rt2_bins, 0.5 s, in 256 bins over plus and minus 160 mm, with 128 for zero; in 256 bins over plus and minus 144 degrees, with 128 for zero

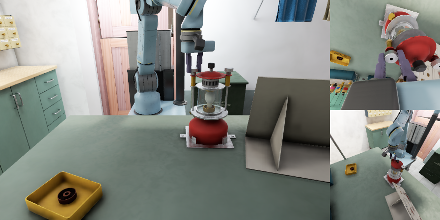R 485 217 257, 1 0 -100, -42 91 0, 25. Base. Camera 1184 180 405, -92 -7 -39, -6 100 -3

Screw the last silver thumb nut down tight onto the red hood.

0 136 133 128 128 128 167 113 128 128 128
